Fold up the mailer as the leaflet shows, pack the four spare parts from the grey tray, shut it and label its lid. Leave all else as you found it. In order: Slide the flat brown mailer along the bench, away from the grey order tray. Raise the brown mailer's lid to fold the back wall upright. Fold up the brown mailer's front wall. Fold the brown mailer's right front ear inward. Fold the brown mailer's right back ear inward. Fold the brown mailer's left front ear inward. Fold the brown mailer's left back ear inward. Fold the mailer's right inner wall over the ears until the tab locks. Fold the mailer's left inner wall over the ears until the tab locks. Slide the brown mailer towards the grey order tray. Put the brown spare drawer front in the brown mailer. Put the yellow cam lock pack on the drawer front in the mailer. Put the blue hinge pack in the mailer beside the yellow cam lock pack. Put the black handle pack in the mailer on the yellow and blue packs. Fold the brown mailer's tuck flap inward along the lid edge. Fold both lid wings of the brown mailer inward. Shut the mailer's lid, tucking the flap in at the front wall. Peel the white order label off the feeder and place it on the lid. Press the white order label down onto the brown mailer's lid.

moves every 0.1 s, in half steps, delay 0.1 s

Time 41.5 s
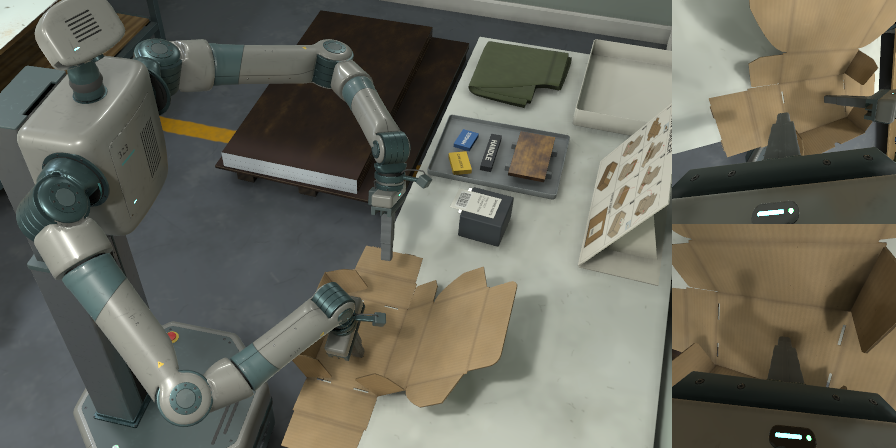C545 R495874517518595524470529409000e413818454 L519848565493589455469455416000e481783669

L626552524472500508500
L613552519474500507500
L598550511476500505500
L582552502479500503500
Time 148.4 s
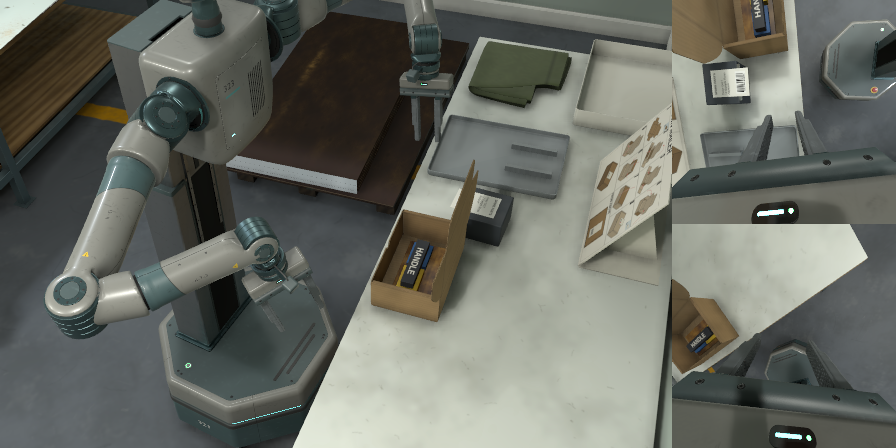C545 R462832514524597510415526454084e367774474 L537832661506597475405513528042e517755761

B456467541
B462472536
B472479528
B484487517
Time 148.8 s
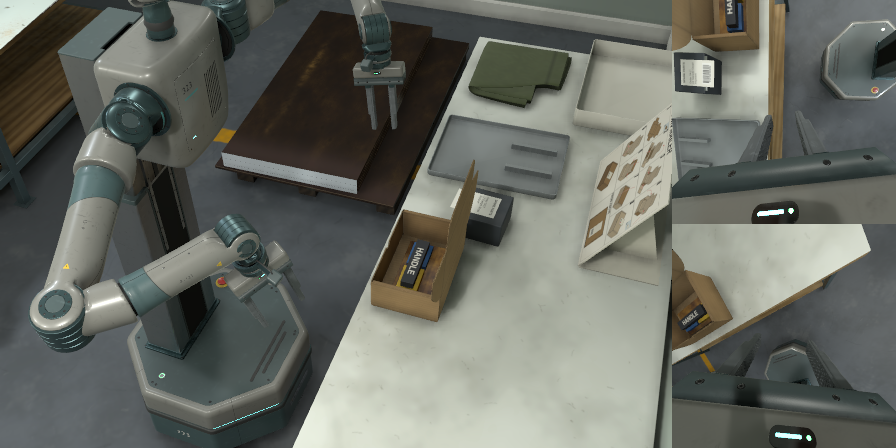C545 R454832517523597513420526445084e366774468 L512832671509597476402513517042e483755768

hold
hold
hold
hold
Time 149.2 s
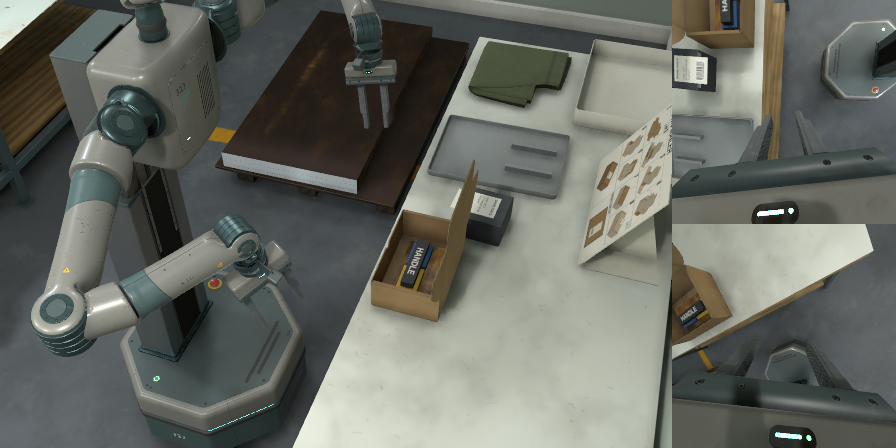C545 R456833517522597513421525444084e366774467 L512833672509597476402513516042e480755769

hold
hold
hold
hold
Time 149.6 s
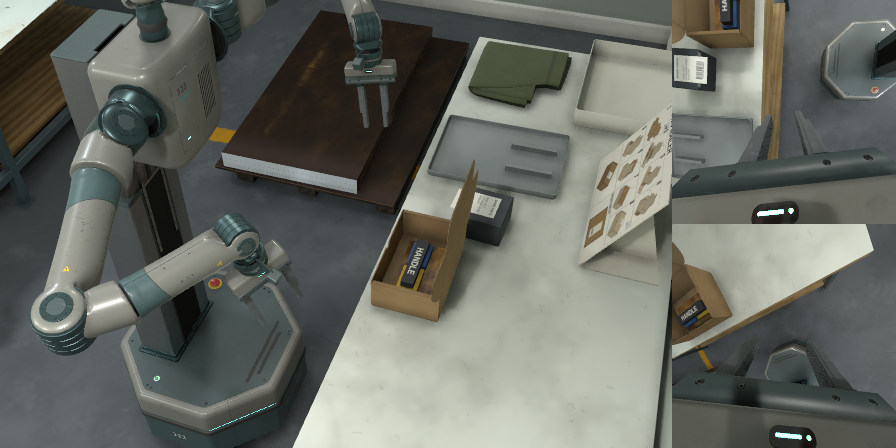C545 R454832517523597513421526444084e366774467 L511832673509597476402513516042e480755769

hold
hold
hold
hold
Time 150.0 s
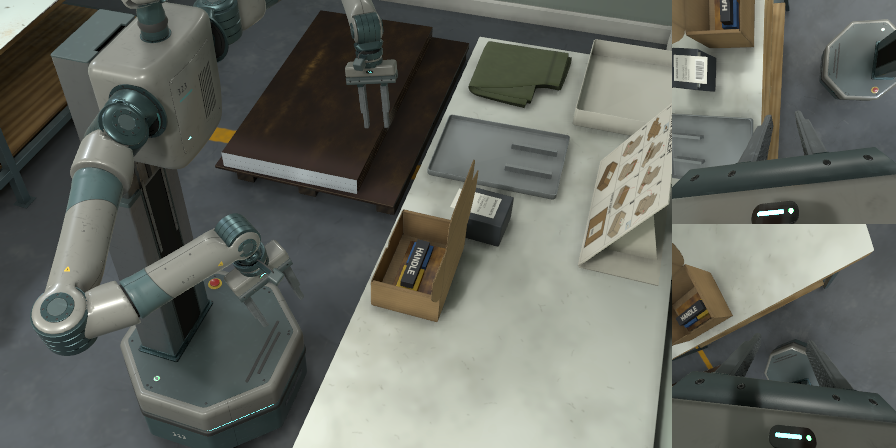C545 R455832517522597513421526444084e366774467 L511832673509597476402513516042e480755769

hold
R498496500 L498496500
R498484500e504488501 L498484500e502486498
R498466502e504472501 L498468502e502470498
R498448502e504454501 L498448502e502454498
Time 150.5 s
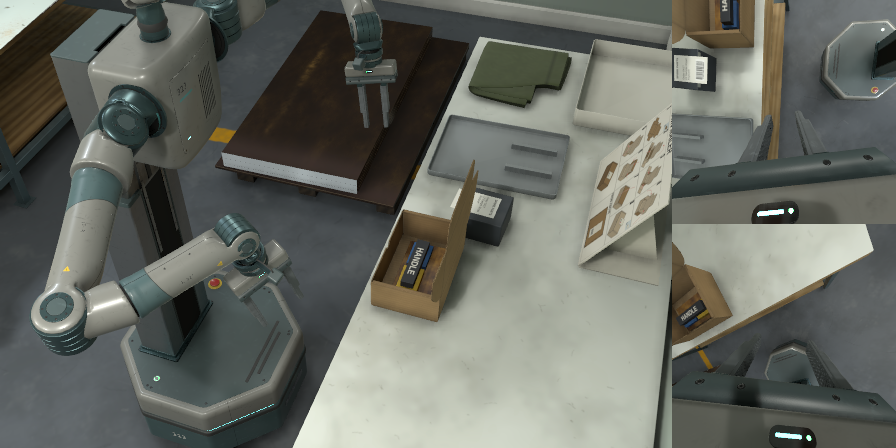C545 R455831517522597513421526444084e366772467 L511831672509597476402513516042e480753769

R498436502e504446499 L498436502e502444498
R498442502e504450499 L498440502e502448498
R498450500e504456501 L500448500e502454498
R500452500e504456501 L500452500e502454498
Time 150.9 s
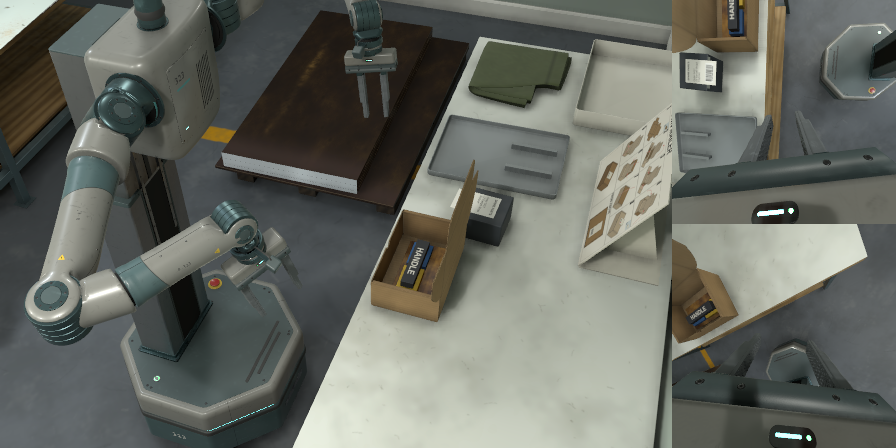C545 R455822517522597513421526444084e366763467 L511821673509597476402513516042e479745769

R500456500e502454500 L498456500e505452497
R498468502e502462500 L498470502e505460497
hold
R498494502
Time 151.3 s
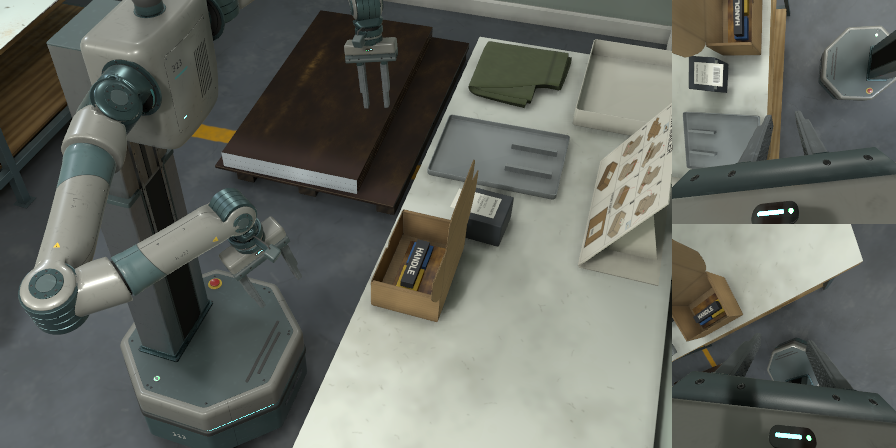C545 R455815517522597513421526444084e366757467 L511815673509597476402513516042e480738769

hold
hold
R547486510517512506494 L537496463497504503497
R596476521536522514500 L574496424496508507500
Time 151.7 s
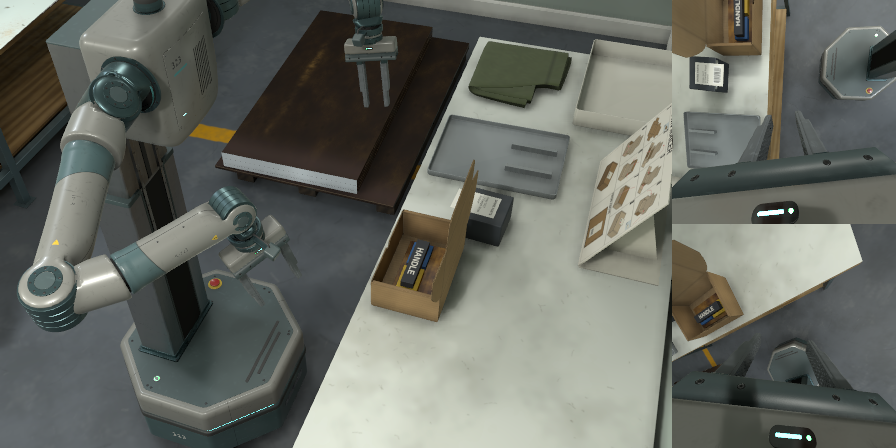C545 R456815518522597514420526446079e367757467 L512815672508597475402513517039e481738768

R637468530549532519494 L608498393494510509500
R651468531555534520500 L620502383494510511500
R650464533555534520494 L620500383492510508500e601500379
R644460536555534518500 L614494384492510508500
